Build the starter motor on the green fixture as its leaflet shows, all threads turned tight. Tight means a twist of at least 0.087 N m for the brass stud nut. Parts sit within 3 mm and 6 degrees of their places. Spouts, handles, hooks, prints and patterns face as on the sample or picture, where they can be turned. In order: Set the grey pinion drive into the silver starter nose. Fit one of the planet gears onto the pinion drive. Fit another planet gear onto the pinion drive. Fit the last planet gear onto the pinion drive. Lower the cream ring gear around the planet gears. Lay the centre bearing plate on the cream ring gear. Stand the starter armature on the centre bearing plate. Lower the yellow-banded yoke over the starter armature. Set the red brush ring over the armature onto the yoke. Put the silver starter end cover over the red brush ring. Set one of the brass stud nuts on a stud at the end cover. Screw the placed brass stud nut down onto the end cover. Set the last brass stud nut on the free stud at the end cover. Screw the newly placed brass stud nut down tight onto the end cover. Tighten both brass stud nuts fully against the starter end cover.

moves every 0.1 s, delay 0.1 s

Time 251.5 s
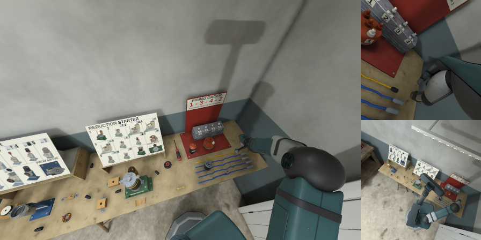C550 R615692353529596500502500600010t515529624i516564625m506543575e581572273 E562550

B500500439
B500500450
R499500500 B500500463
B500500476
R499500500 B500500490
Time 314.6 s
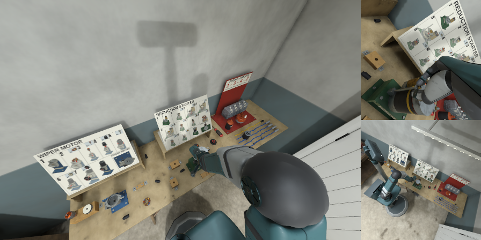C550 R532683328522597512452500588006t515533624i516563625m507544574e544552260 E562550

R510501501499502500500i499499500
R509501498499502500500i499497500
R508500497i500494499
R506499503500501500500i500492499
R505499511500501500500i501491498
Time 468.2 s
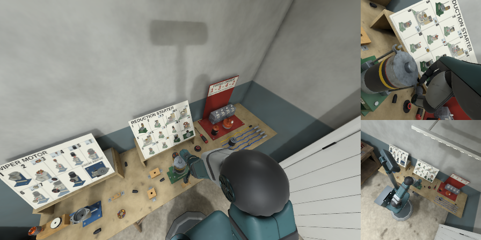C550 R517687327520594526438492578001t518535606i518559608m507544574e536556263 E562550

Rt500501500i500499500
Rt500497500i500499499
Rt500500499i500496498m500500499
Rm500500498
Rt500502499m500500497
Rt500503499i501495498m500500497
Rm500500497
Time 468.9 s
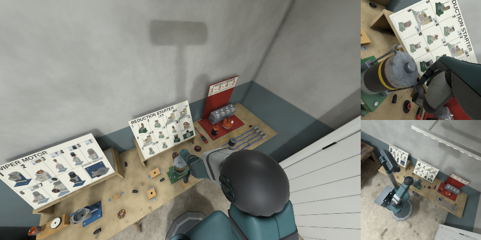C550 R517687327520594526439492578000t518536606i519556608m507544570e536556262 E562550

Rt500504498i501494497m500500497
Ri501493497m500500497
R500502499t500505497i501493496
R501504499t501506497i502492496
R501505499499501501500
R501505499498503502500t501507497i502491495
R501505498497506504500
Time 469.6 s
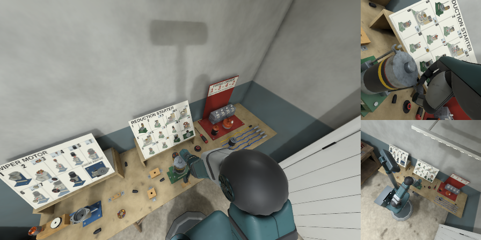C550 R517687327519595525440491579000t518536605i520556608m507544567e536557263 E562550

R501504498495509507500
R501504498494511509500t501509496i501490494
R501504498494513510500
R501504498494514511500t502510496i501489494m500500499
R501504498494515512500
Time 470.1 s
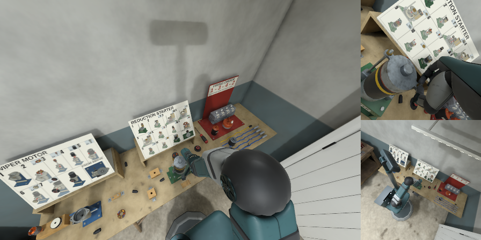C550 R516688327509599515456491589000t516536605i519556608m507544567e537556263 E562550

R502504498495516512500t504511495i502487493
R502504498496516512500
R501504498497515512500t505512494i502486492m500501499
R500504498498515513500
R501504498498515513500t506513493i500485490m500501499
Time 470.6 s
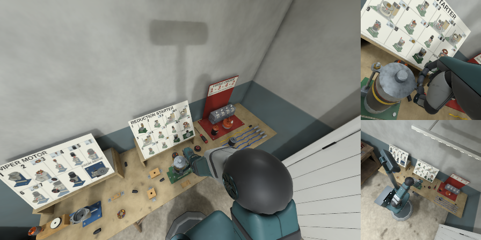C550 R516688326490599508483491598000t515536606i521556609m507544566e538557264 E562550

R502504498498515513500
R503504498499514513500t506515492m500500499
R503504498500513512500
R502504498500511510500t507516491i504483488m500500498
R502504498500508508500
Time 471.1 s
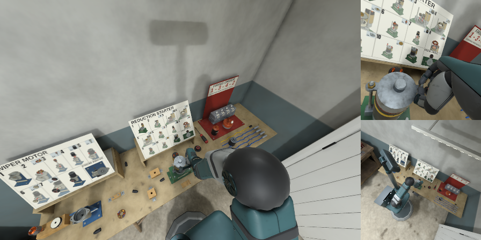C550 R515688326471595511509491599000t514535605i518557609m507545564e538558265 E562550

R502504498500505505500
hold
hold
R502502499t506512494i503486491
R502500499t502504498i501495497
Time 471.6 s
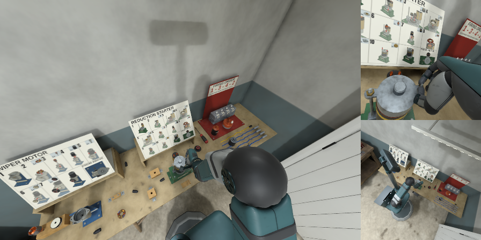C550 R515688326466593514515491598000t515535605i519557609m507545563e538558265 E562550

Rt500499500i500501500
Rt500497501i500503500
R501499499500498498500t499495501i499505500
R501498499499494494500t499496500
R500497500499489489500t500498500i499505500m500500502
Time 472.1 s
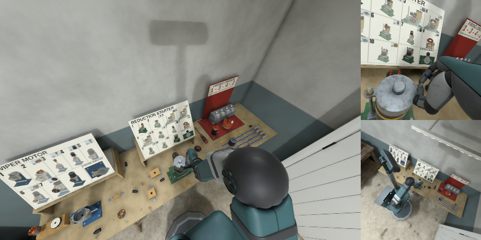C550 R515688326468594512513491599006t515532606i518560609m507545563e538557264 E562550

R499497501499485486500t502500500i500502499m500499505
R499498501499482483500m500498507
R500498500499479481500t502500500m500499507
R499498500500478481500m500500506
R499499500500478482500
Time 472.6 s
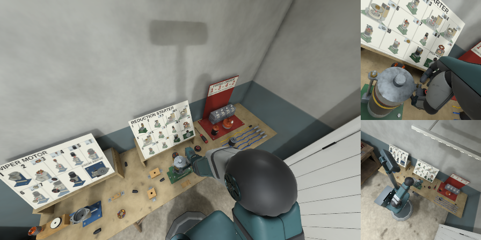C550 R516687326493600505480494598007t517531606i518563608m507543571e538555262 E562550

R499500500502479484500t501500501
R499500500503481486500
R499500500502486489500
R500499500502490493500
R500499500501495496500
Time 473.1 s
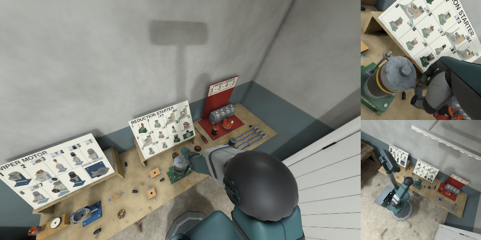C550 R517686326516598510449500586007t518531607i518563608m507544573e537555261 E562550

Rm499500501
R500500500500500500500
hold
hold
R500500500502498499500
R500500499504497499500
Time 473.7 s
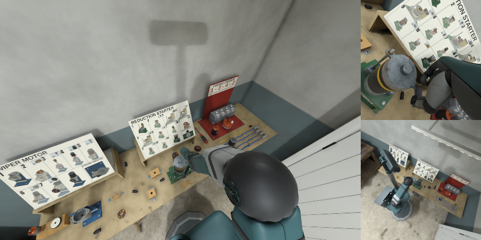C550 R517686326518598511447500585007t518531607i518563608m506543574e537555261 E562550

R500501499506495498500
R500502499508494497500
R500502500507495498500
R500503500506496498500
hold
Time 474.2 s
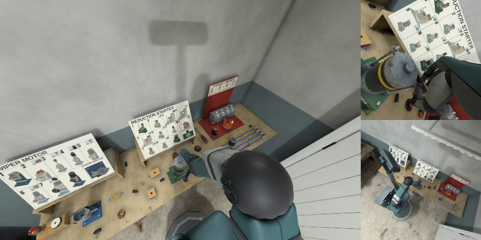C550 R517687327520595524440493579007t518531607i518563608m506543574e536556262 E562550

hold
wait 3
Rt500505500i500494500
hold
Ri501494500
Rt500498499i500499499
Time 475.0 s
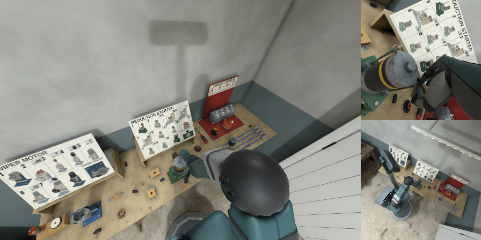C550 R517687327520594526438492578003t518534607i518559609m506543574e536556263 E562550

Rt500501497i501496497m500500499
Rt501505496i502493495m500500497
Ri501493497
Rt500502500i500496499m500500497
Rt500503499i500495498m501500497
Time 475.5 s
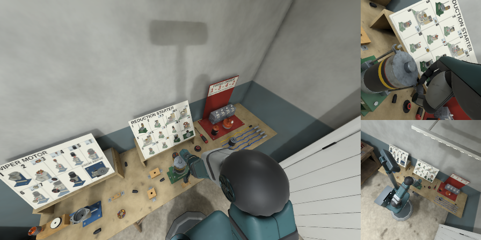C550 R517687327520594526438492578000t518535605i519556607m506543571e536556262 E562550

Rt500504499i501494498m501500497
Rt500505498i501493497m500500497
Rt501506498m500500497
Rt501506497i502492496m500500497
Rt501507497m500500497
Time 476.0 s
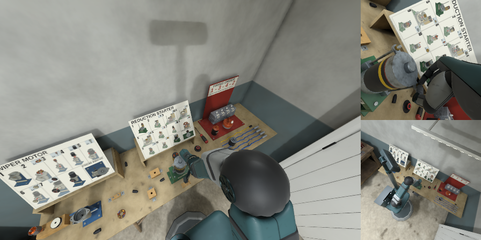C550 R517687327520594526438492578000t518536605i519556608m507544566e536556262 E562550

Ri502491495m500501498
R500502499t500508496
R500505498i501490494m500501500
R500506498499501501500t500509496i501489494m500500501
R500505499498503502500t501510495
R501505499497506504500i502488494
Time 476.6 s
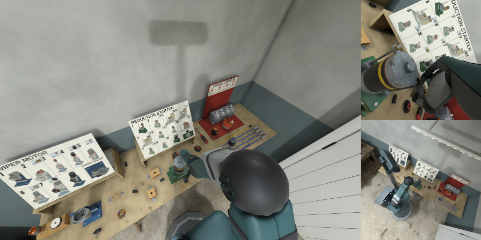C550 R517687327519595525440491579000t517536605i519556607m507544565e536557263 E562550

R501505499495509507500
R501505499494511509500t502511494i502488493
R500505498494513510500
R501505498494514511500t503512493i501487492
R502505498494515512500
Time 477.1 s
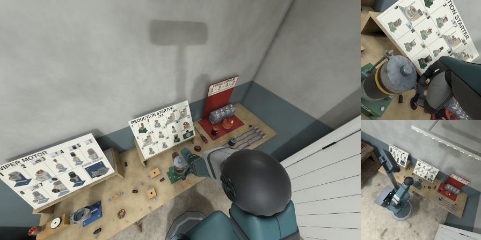C550 R516688327509599515456491590000t515536605i519556607m507544565e537556263 E562550

R501505498495515512500t504514493i503486492m500500499
R501504498496515512500
R501504498497515512500t505515493i503485491
R501505498497515513500
R501505498498515513500t506516491i503484490m500501499
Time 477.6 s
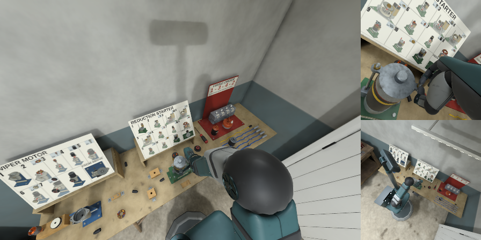C550 R516688326490599508483491598000t514536605i519557608m507544564e538557263 E562550

R501505498499515513500
R500505498499514513500
R500504498500513512500
R500504498500510510500
R500504498500508507500
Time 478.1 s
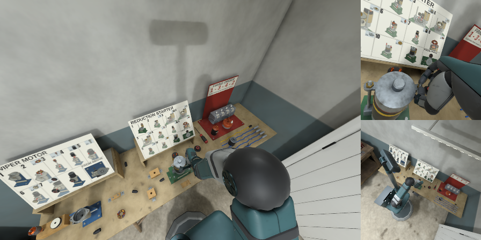C550 R515688326470595512510491599000t513536605i519557608m507545563e538558265 E562550

R500504499500505505500
hold
R499504499t508516491m500500499
hold
hold
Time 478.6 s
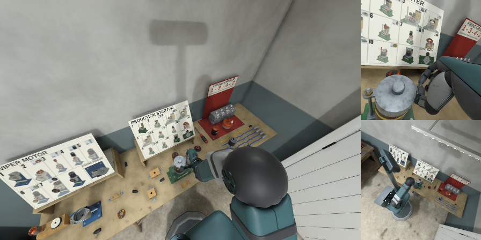C550 R515688326466593514516491598000t514536605i519557608m507545563e538558265 E562550

R499502499t504508496i501491495
R499500499t499500500i500499500m500500501
Rt499498500i500502500
R499500499t499495502i500504500
R500499499500498498500t500496500
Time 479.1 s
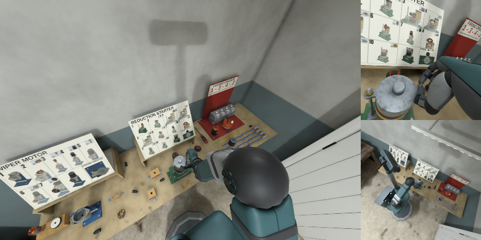C550 R515688326466593513516492598002t513535605i519558608m507545563e538558265 E562550

R501498500500495495500t500498500i500504500
R500498501499492491500t502500500i499502500m500499505
R500498500499489489500t503500501m500500506
R499498500499486486500t503499501m500500506
R500498500499483484500m500500505
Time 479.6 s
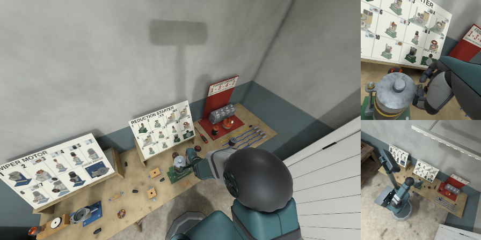C550 R516687326477597509502491600007t516532606i518562608m507545568e539556263 E562550

R500498501499481483500m500499504
R499499501499481484500t501500500m500499503
R499500500500481485500m500499502
R499499500502481485500
R499499500502483487500
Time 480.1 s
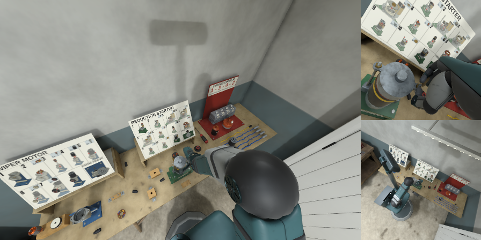C550 R517687326504600505467496594007t517531606i518562608m507543574e538555261 E562550

R499500499502485489500
R499500500502489492500
R500500500502492495500
hold
hold
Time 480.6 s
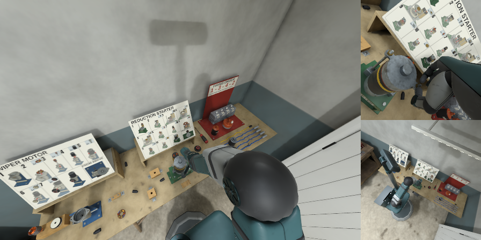C550 R517686326517598511447500585007t517531606i518562608m507543574e537555261 E562550

R500499500500500500500
hold
R500499500t500494500i499506499
R500493499t499484503i498517501
R501485499t497479510i497522510
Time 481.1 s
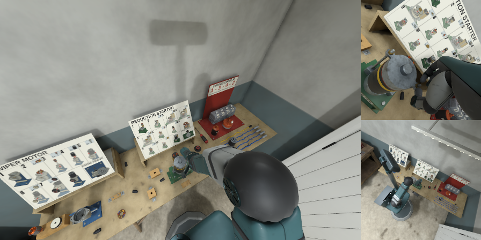C550 R517685326517598511447500585016t517525607i517569608m507543574e537554260 E562550

R502476497t498484510i498516510
R504470493500499499500t497491506
R507465487501498498500t498497502
R509462483501498498500t498499501
R510461481501498498500t501499500
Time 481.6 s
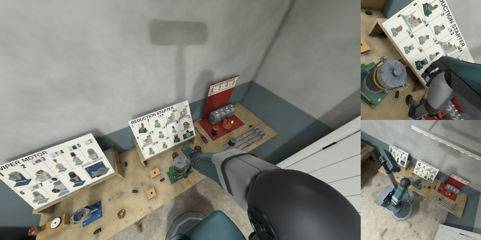C550 R519669321519597513445500584041t513508617i515585618m507543574e542544246 E562550

R510464482501498498500
R508472486
R505480491500499499500t501500500
R503490495
hold
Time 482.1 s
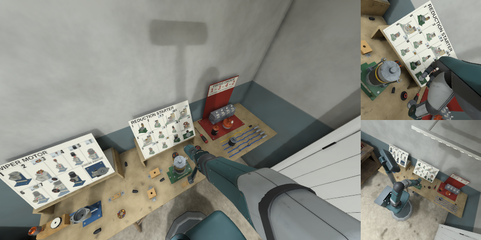C550 R523656315521597515443500582041t515508617i515585618m507543574e546537232 E562550

R500500500500500500500
R500500501
hold
hold
hold
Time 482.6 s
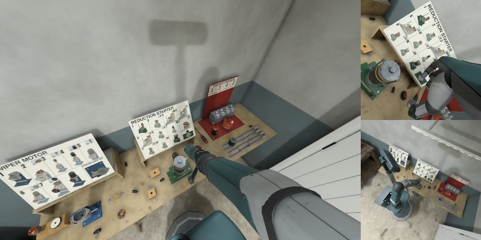C550 R523656315521597515443500582041t515508617i515585618m507543574e546537232 E562550

hold
hold
hold
hold
hold
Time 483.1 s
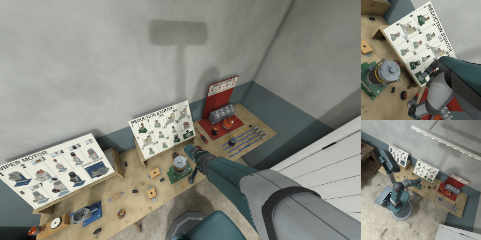C550 R523656315521597515443500582041t515508617i515585618m507543574e546537232 E562550

done
